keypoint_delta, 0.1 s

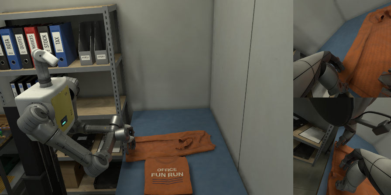R -200 1026 1444, 0 100 0, 32 0 95, 41, tips 14 22 134, 25 79 135, 6 79 135, -11 80 131. L -208 1026 1598, 0 100 0, -54 0 -84, 41, tips 14 -22 134, 25 -79 135, 7 -80 135, -11 -80 131. Base. Camera 1077, -3 40 92, 100 7 0

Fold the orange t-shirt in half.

R500500492495501508508500493t500500500i500500500m500500500 L502500507493499500507499501t499500500i500500499m500500500r500500500 B500500500
